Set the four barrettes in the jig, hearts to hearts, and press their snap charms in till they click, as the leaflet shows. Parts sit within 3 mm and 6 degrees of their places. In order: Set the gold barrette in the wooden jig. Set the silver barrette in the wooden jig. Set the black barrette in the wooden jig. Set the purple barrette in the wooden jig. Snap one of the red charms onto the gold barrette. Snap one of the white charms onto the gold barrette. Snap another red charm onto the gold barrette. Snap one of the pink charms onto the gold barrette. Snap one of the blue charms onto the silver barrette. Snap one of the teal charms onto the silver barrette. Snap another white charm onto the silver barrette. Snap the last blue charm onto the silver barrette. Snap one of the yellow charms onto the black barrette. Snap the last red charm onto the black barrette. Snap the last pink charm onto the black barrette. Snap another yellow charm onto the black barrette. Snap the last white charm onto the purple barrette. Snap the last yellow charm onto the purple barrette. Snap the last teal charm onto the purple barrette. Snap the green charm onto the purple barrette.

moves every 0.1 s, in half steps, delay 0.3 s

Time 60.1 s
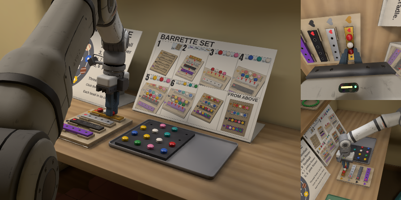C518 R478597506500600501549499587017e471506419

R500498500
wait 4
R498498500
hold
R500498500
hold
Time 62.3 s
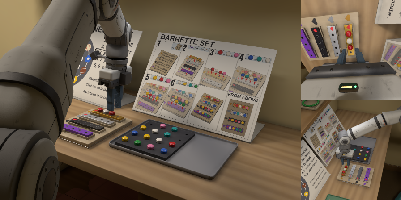C518 R483590505500600500549500587029e473502417

R597498474
R591506475
R583514477
R566522483
R546524487
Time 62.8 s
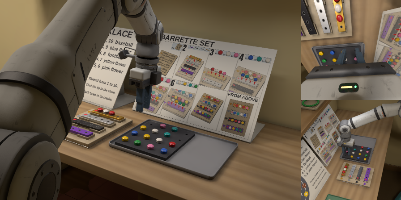C518 R507589499500600500549500587029e485499414

R525522492
R513520495
R504514499
R500508500
hold
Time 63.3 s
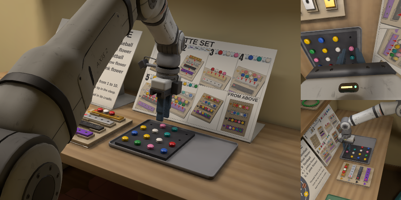C518 R518595496500600500549500587029e491502413

hold
R500500500
hold
R500502500
R500512500
R500522500
R500520500
R500512500
